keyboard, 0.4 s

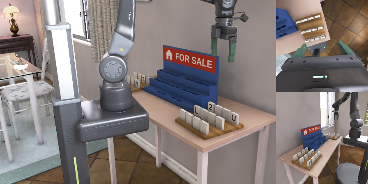R 328 265 1162, 0 100 0, 31 0 -95, 110. Base. Camera 1391, -2 33 94, 100 5 0

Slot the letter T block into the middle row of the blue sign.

> d34 f42 w20 e23 x40
